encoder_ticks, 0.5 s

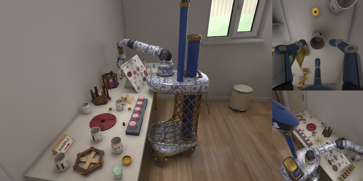R joints 15 71 -56 51 54 79 -19, 567 -361 945, 0 2 -100, 79 -61 -1, 74, tips 0 -45 146, 39 22 146, -39 22 146. Torso joints 594. Base. Camera 45 1293 1491, 20 -87 -46, -98 -18 -8
2221,2858,1409,2634,2667,2944,1829,74,0,-45,146,39,22,146,-39,22,146,594,0,0,2048

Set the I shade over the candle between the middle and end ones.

2216,2873,1404,2645,2686,2927,1995,74,0,-44,146,39,22,146,-39,23,146,594,0,0,2048
